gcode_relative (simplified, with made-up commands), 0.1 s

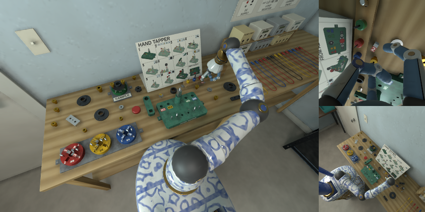R 496 -401 75, 24 5 -97, -94 28 -22, 48, tips 0 28 99, 30 17 146, -29 17 147. Base. Head -22 55. Camera 7 124 676, 53 -21 -82, -37 -93 0

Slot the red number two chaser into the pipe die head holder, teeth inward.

G91 G1 X1.7 Y1.3 Z-5.3 A-0.3 B-1.4 C0.2 S47.9
